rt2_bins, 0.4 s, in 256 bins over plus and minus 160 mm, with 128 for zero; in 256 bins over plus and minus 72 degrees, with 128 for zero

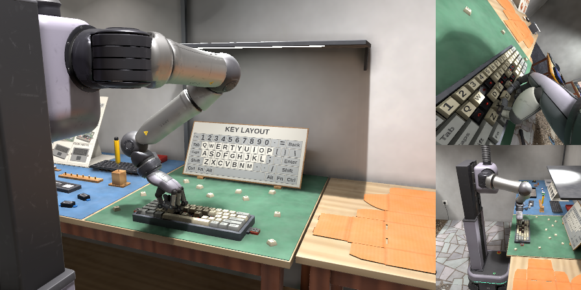R 312 -102 28, 0 0 -100, 0 -100 0, 6, tips 14 25 91, 15 51 92, 5 36 56, -8 35 50. Base. Camera -497 -587 421, 89 39 -22, 40 -92 -1

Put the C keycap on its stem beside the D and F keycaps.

0 128 128 128 128 128 128 225 128 123 130 127 133 129 128 128 128 128 128 128 128 128 128
